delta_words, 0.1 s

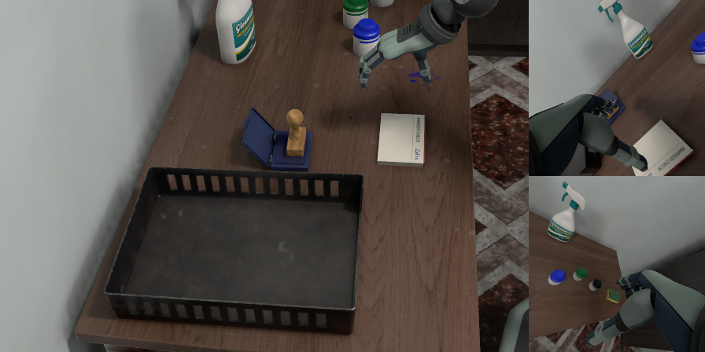R 295 513 1219, 0 100 0, -57 0 82, 81, tips 13 -10 103, 18 89 104, 3 90 105, -11 90 102. L 157 718 967, -2 100 10, 99 3 -17, 81, tips 13 10 103, 18 -89 104, 3 -90 105, -11 -90 102. Camera 1607, -6 69 72, 100 8 0

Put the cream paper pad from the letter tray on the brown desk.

done
